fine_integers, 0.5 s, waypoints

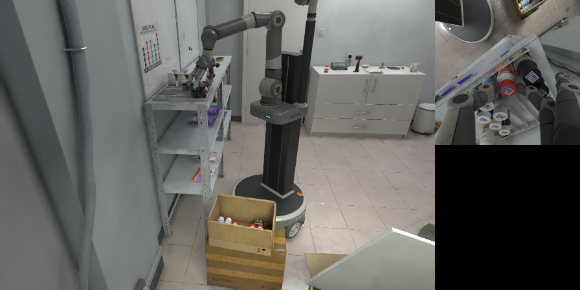R 439 -195 1179, 9 -14 -99, 99 14 7, 30, tips 0 -28 176, 30 104 173, 0 26 178, -30 94 177. Base. Camera 1325 1140 1577, -53 -72 -46, -80 60 -3
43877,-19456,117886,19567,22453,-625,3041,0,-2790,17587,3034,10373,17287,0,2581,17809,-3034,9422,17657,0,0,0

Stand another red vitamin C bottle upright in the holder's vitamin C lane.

43881,-19451,118093,19555,22439,-657,3975,0,-3277,17593,3034,11451,16612,0,2995,17821,-3034,11288,16622,-20,7,-6
